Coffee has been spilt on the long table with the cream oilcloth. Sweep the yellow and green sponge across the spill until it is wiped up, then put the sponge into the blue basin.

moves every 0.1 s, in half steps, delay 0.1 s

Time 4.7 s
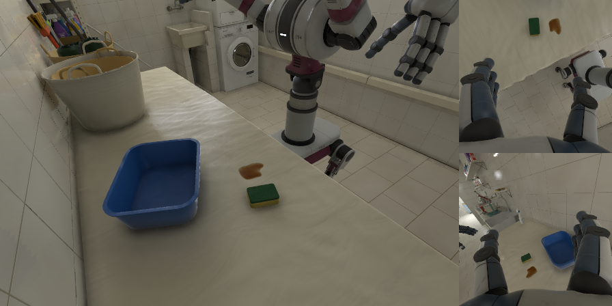C539 R476507468481507402403516519126t500425645i523574647m500574647r477574647e475507604 L583546376458591499499501600126t500576645i523426647m500426647r477426647e556488438

hold
R498508499 L498508499e491512495
R493528496501500498500e501506498 L497524498501500498500e479534484
R490548494e500514496 L493542496e470554476
R492554493501500498500e498524496 L493552496501500498500e467562472
R498550499e494530499 L498550499e468562471
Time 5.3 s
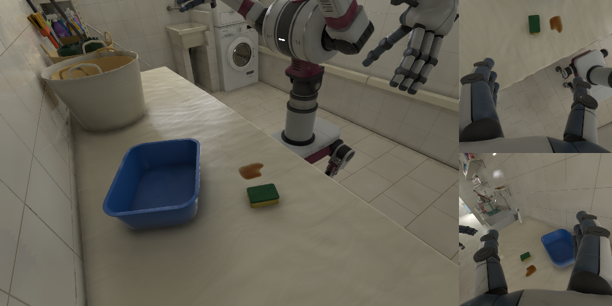C539 R474516467482508402403517519126t500425645i523574647m500574647r477574647e474511603 L582554375460591500499500600126t500576645i523426647m500426647r477426647e551497433

R505534503e499522502 L503536502e475552472
R512512507499500502500e509508505 L507516504499500502500e487536479
R510498506498500503500e513496505 L509502505e497514489
R507494504e510494503 L505498503499500502500e502502497
Re503496499
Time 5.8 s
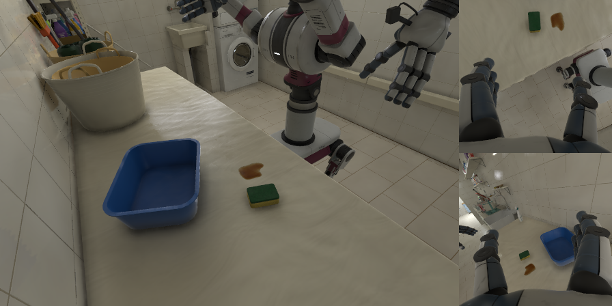C539 R476520468481506402403516519126t500425645i523574647m500574647r477574647e476513604 L583558376459591499499501600126t500576645i523426647m500426647r477426647e547505429

hold
hold
hold
Le513484510
Le525464526
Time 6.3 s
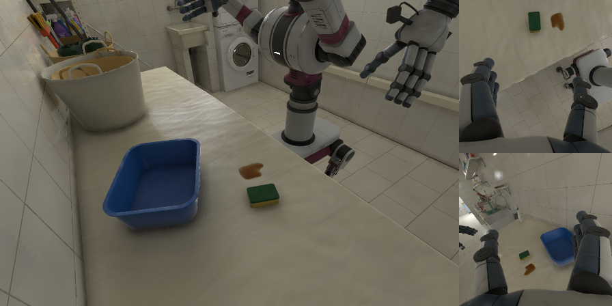C539 R476520468481507402403516519126t500425645i523574647m500574647r477574647e476513604 L583558376459591499499501600126t500576645i523426647m500426647r477426647e548504430

Le538452533
Le543452534
L491508500t500491500i500509500m500509500r500509500e526470527
L473524499t500488500i500512500m500512500r500512500e498494515
L454544497500498500500t500489500i500511500m500511500r500511500
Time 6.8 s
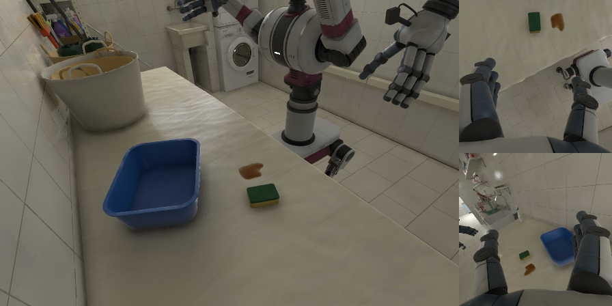C539 R476520468481507402403516519126t500425645i523574647m500574647r477574647e476513604 L580560376459591499499501600117t500569646i523434647m500434647r477434647e555495437

L436560496500496500500t500495501i500501500m500501500r500501500
L427572495500494500500t500502500i500502500m500502500r500502500
L421576497500494500500t500500499
L422576495500494500500t500498499
L422576495500494500500t500494500i500503500m500503500r500503500e456542509
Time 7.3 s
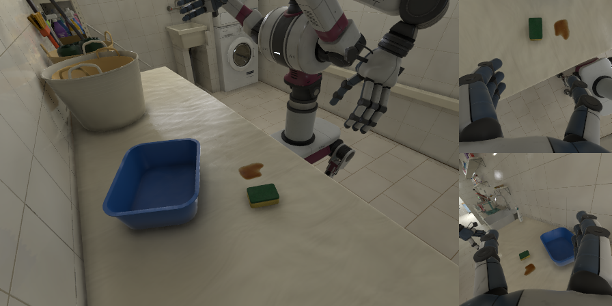C539 R476520468481507402403516519126t500425645i523574647m500574647r477574647e476513604 L562578375459591498495500600108t500565645i523439647m500439647r477439647e541505439

L424576496500494500500t500485502i500508501m500508501r500508501e466532511
L424576496500494500500t500498500i500501500m500501500r500501500
L427578495500492500500t500503499i500497499m500497499r500497499
L429582496500492500500
L428582493500494500500t500504499
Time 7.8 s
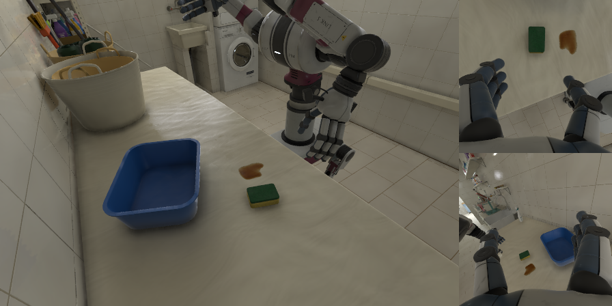C539 R476520468481507402403516519126t500425645i523574647m500574647r477574647e475513604 L542599373460591496489499599104t500561645i523440647m500440647r477440647e532516441

L430582494500494500500i500499500m500499500r500499500e477536501
L434584495500494500500e496510491
L437588497500494500500e510500474
L446582497e510502471
L461570496497498501500e499522474
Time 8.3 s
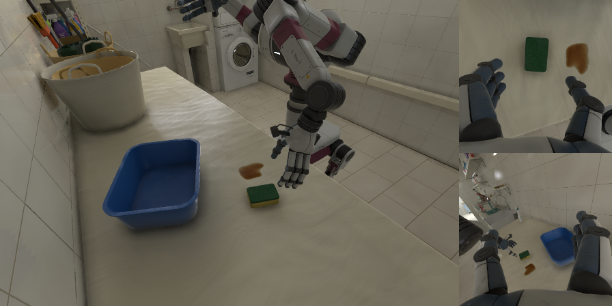C539 R476520468481507402403516519126t500425645i523574647m500574647r477574647e476513604 L526621372460592495484499599106t500563645i523439646m500439646r477439646e530521437

L474552497e493524484
L488530498e493518492
L497510498
L500502500
hold
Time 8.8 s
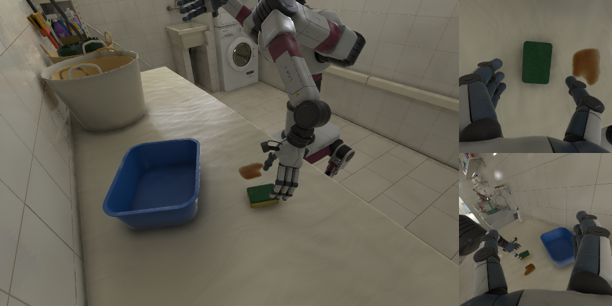C539 R476520468481507402403516519126t500425645i523574647m500574647r477574647e476513604 L522629372460591494484500599106t500563645i523439646m500439646r477439646e529525435

hold
hold
L486526501t500491500i500509500m500509500r500509500
L472550500t500487500i500512500m500512500r500512500
L469560498500498500500i500512500m500512500r500512500
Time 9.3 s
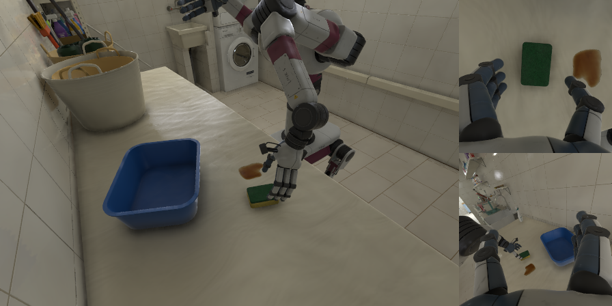C539 R476520468481507402403516519126t500425645i523574647m500574647r477574647e476513604 L519634372460592494484500599093t500557645i523446647m500446647r477446647e527529434

L474552497i500512500m500512500r500512500
L483536497t500496500i500512500m500512500r500512500
L489520499t500496500i500512500m500512500r500512500
L496510500t500493500i500512500m500512500r500512500
Lt500491500i500512500m500512500r500512500
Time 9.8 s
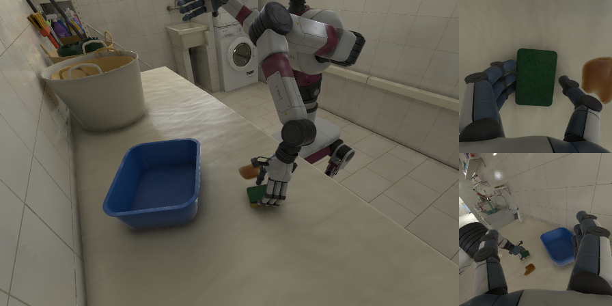C539 R476520468481507402403516519126t500425645i523574647m500574647r477574647e476513604 L515642372460592493483500599068t500549645i523463647m500463647r477463647e525535432

Lt500490500i500505500m500505500r500505500
Lt500490500i500505500m500505500r500505500
Lt500489500r500504500
Lt500488500
Lt500498500m500502500r500502500
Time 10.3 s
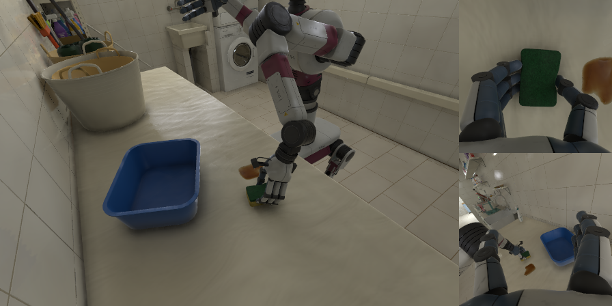C539 R476520468481507402403516519126t500425645i523574647m500574647r477574647e476513604 L515642372460591493483500599052t500539646i523470647m500469647r477469647e525535432

Lt500495498i500504499m500505499r500504499
Lt500494498i500506499m500506499r500506499
hold
hold
L502498501t500494499m500505499
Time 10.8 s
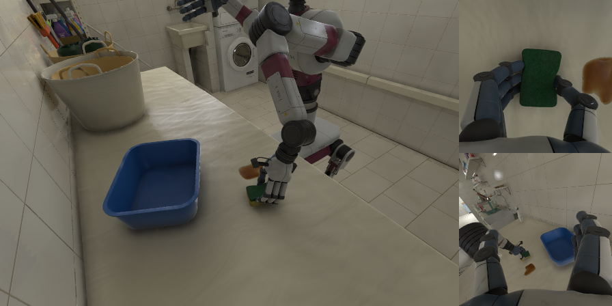C539 R476520468481507402403516519126t500425645i523574647m500574647r477574647e476513604 L515642372460591493483500599048t500537645i523473646m500471646r477471647e525535432

L502484508500498500500e508480502
L504470521500496500500t500494500i500503500e519450506
L511466545500488500500r500504500e531424515
L518472570501482498500e539412520
L518486586501478498500t500493499r500505499e538422522
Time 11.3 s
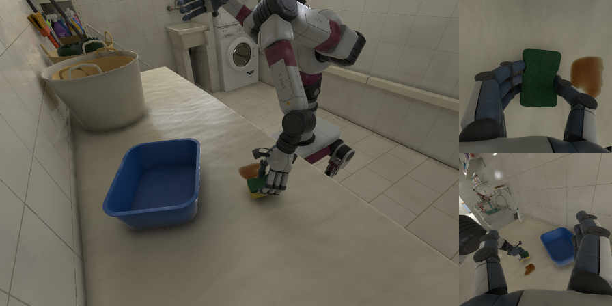C539 R476520468482507402403516519126t500425645i523574647m500574647r477574647e476513604 L517636380461591490475500597047t500537645i523474646m500472646r477472647e531521435

L518502589502478497500i500503500m500505500e526444527
L515514571502484497500e510476519
L510520547501492498500e496500511
L506516522t500493499i500503499r500504499
L503508506m500504499
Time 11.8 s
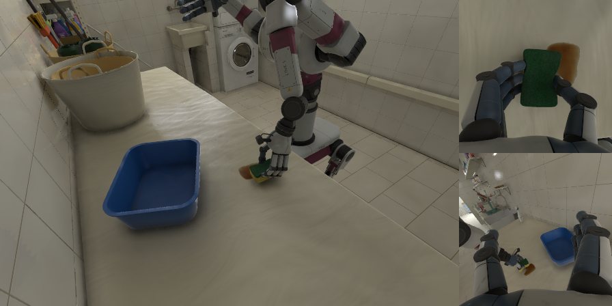C539 R476520468481507402403516519126t500425645i523574647m500574647r477574647e475513604 L521639395464592486464500593045t500536645i523475647m500474647r477473646e533514440

hold
hold
Lm500504499
L499506497
L499518495502498501500
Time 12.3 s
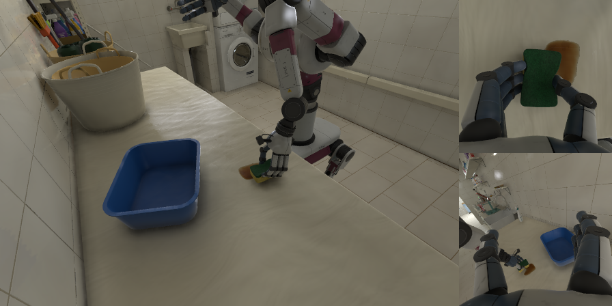C539 R476520468481507402403516519126t500425645i523574647m500574647r477574647e476513604 L521639396464592486464500593044t500536645i523476646m500474647r477473646e533515439

L493522505
L485514526e493506508
L479504545e501490514
L477500556e506480517
L476502558e502486522
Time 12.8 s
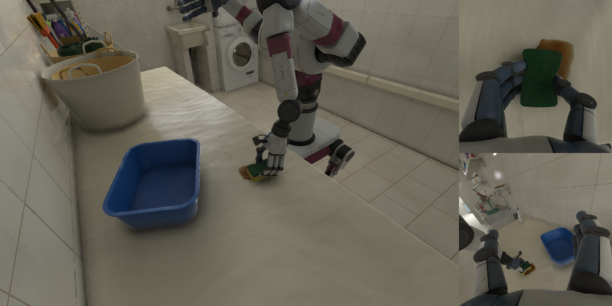C539 R476520468481507402403516519126t500425645i523574647m500574647r477574647e476513604 L517642403463592486463499593043t500535645i523476646m500474647r477473646e532515441

L478500559500500500500e504484521
L477500556e503488518
L471502548e502488517
L463500529e506492501
L453498506e512492479
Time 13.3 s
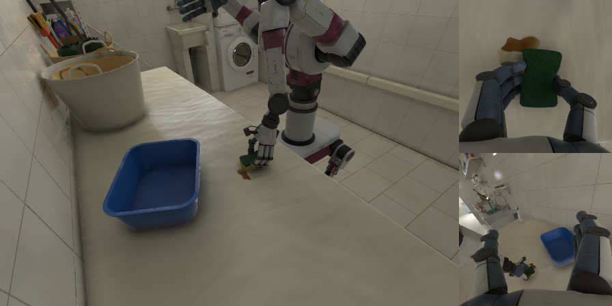C539 R476520468481507402403516519126t500425645i523574647m500574647r477574647e476513604 L510642416464592486463500593043t500535645i523476646m500474647r477473646e533512446

L453500482e512498467
L461502468
L480502459
L502498448
L521500443
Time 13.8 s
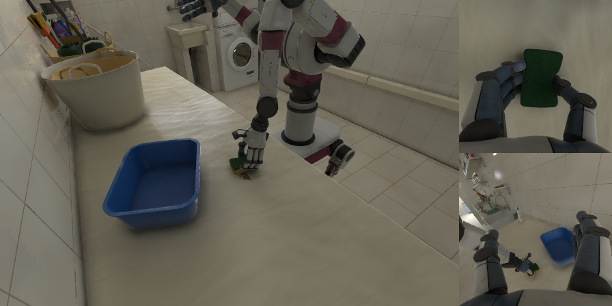C539 R476520468482507402403516519126t500425645i523574647m500574647r477574647e476513604 L503642407463592486463499593043t500535645i523476646m500474647r477474646e537512434

L525502440
L523502444
L522500441r500504500
L522494446
L519482451
